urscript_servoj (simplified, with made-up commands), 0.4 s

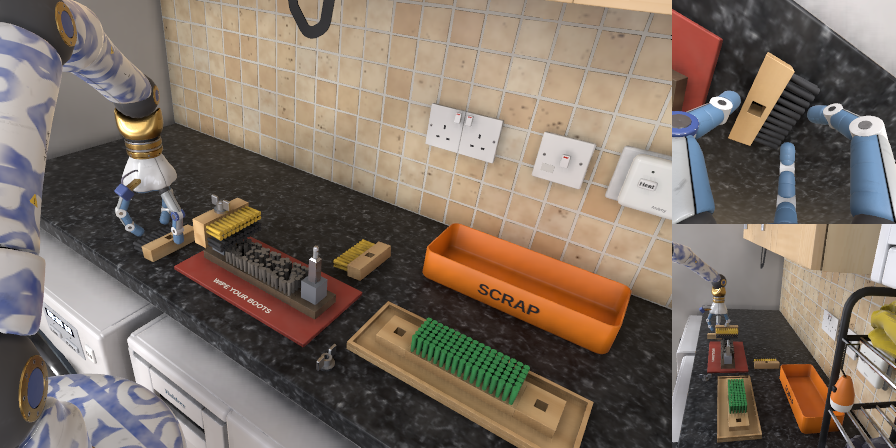R joints -47 46 -7 78 4 58 -50, 471 364 34, -1 -4 -100, 1 100 -4, 68, tips 0 -58 147, 27 21 146, -27 21 145. Torso joints 573. Base. Camera 25 -342 526, 71 48 -51, 59 -81 6
servoj([-0.8157, 0.8096, -0.1268, 1.3565, 0.0762, 1.0127, -0.8801])
rq_move(133)
set_thumb([0.000, -0.058, 0.147])
set_index([0.027, 0.021, 0.146])
set_middle([-0.027, 0.021, 0.145])
set_torso([0.573])
set_base([0.000, 0.000, 0.0000])

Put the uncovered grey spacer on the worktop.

servoj([-0.8093, 0.7188, -0.1246, 1.3111, 0.0595, 1.1483, -0.8767])
rq_move(53)
set_thumb([0.000, -0.070, 0.147])
set_index([0.053, 0.031, 0.147])
set_middle([-0.053, 0.031, 0.147])
set_base([0.000, 0.000, -0.0003])
